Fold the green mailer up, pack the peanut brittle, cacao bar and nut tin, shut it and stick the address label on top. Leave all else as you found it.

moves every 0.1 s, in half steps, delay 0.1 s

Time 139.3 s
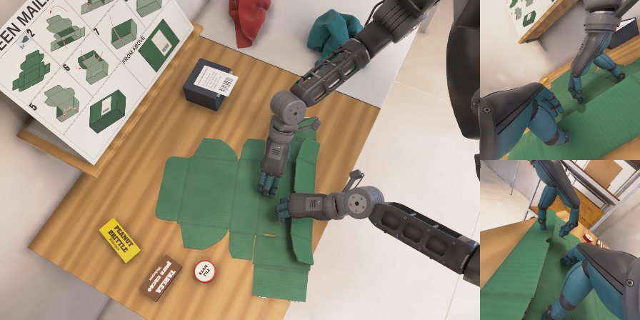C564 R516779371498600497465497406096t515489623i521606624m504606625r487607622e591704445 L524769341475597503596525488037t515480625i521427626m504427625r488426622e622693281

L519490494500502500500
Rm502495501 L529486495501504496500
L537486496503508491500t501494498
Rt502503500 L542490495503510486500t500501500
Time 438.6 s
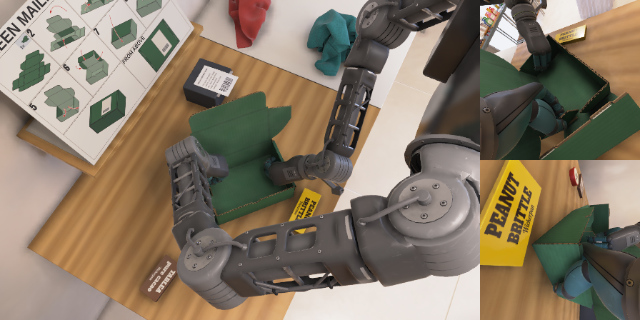C564 R519777377488576564407515465005t514536624i520557625m504556624r488554621e576691429 L466767364461592506412464468000t516460624i523445625m507447625r490459557e485667285

L499504496505502504500
L501508492511504506500
L501508490513504506500t503468483i498515493r500499499
L503510491513504506500
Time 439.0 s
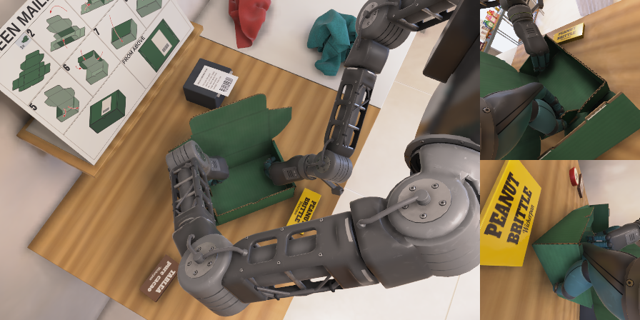C564 R519777377488576564407515465005t514536624i520556625m504556624r488554621e576691429 L466768364459591511412465467000t516460624i523445625m507448625r490458556e486667283

hold
hold
Lt502467484i495513495
hold
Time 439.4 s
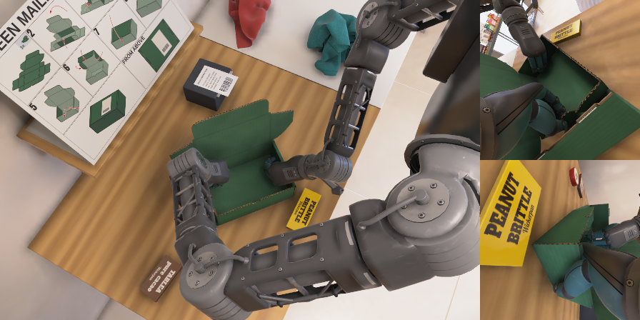C564 R519777377488576564407515465005t514536624i520556625m504556624r488554621e576691429 L467768363458589516412465467000t516461624i525446625m507448625r490457556e486668279

L501504496499502502500
L502506494505502504500i497514493m498519488e498496493
L503508492509502505500
L503510492509502505500
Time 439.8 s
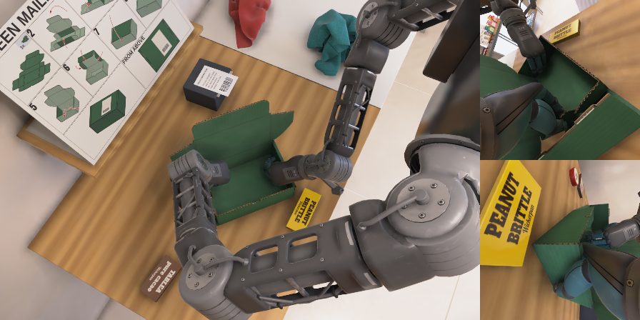C564 R519777377488576564407515465005t514536624i520557625m504556624r488554621e576691429 L467768363458589518412465467000t516460624i522445625m506448625r490457556e486667279

L503510492509504505500
hold
hold
hold
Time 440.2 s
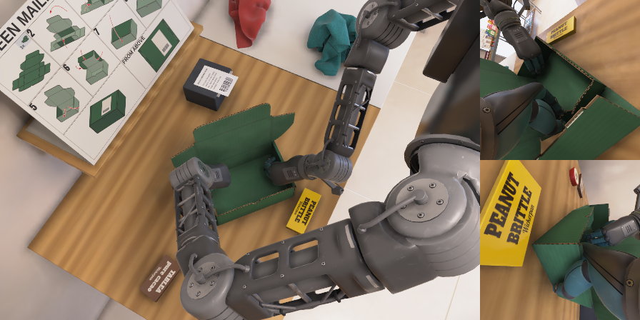C564 R519777377488576564407515465005t514536624i520556625m504556624r488554621e576691429 L467769362457587525412466467000t515460624i521446625m506448625r490457556e487668275

Rt500505499i500497499m500499499
Rt500499500i500499500m500499500
Rt500498500i500502500m500502500r500502500
Rt500498500i500503500m500503500r500503500
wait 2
Lt502468484i500513495m499519488
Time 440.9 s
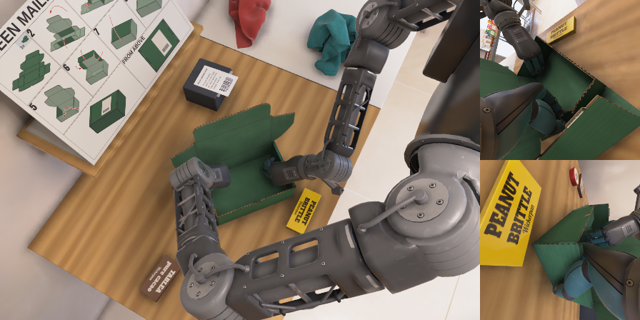C564 R519777377488576564407515465010t514533624i520558624m504558624r488557621e576691429 L467769362457587525412466467000t515460624i521446625m506448625r490457556e487668275

hold
Ri500502501
Rt500499500
Li497512495m499519487
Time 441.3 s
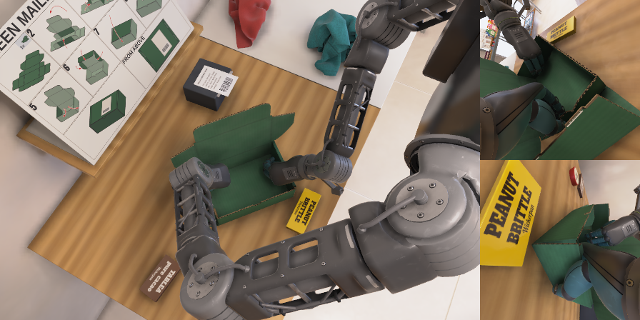C564 R519777377488576564407515465010t514533624i520558624m504559624r488557621e576691429 L467769362457587525412466467000t515461624i524446625m506449625r490457556e487668275

Rt501499500i501504501m500501501r500499500
Rt501500500i501503501m500497501r500495500
hold
Rm500496500r500495500
Rm500495500r500500499
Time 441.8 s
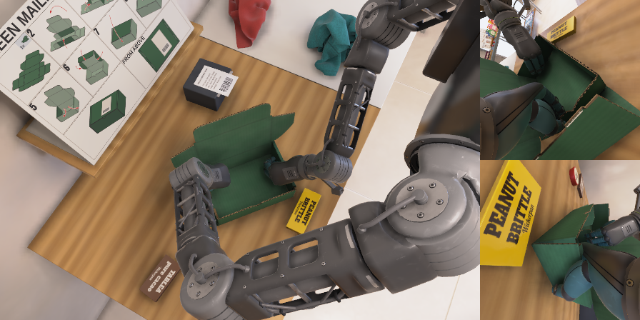C564 R519777377488576564407515465010t515532624i521558624m504557625r487554622e576691429 L467769362457587525412466467000t515460624i524446625m506449625r490457556e487668275

Rm500495500r500501500
Rt501507498i500499500m500499499r500499499
Rt502517495i500493498m501496497
Rt503526490i500488495m501493495r501497499
Rt502525490i500487495m501492496r501496499
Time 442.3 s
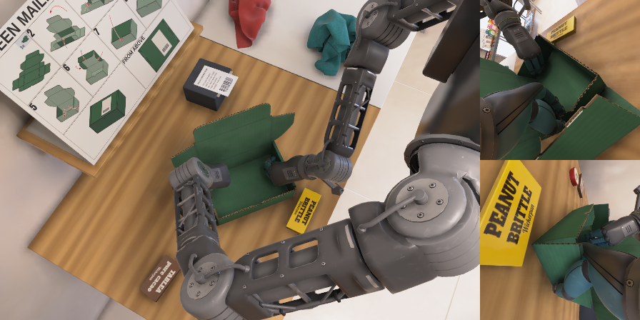C564 R519777377488576564407515465006t515535623i521557624m504555625r487554621e576691429 L467769362457587525412466467000t515461624i524446625m506449625r490457556e487668275

Rm500491496r501496498
Ri499488495
Lt501468484m498520486
Rt502523490r500497499
Rt501511496i500495498m501496498r500499500
Rt500499500i501500500m501500500r500501500
Rt500497500i500502500m500502500r500502500
Ri500503500m500503500r500503500
hold
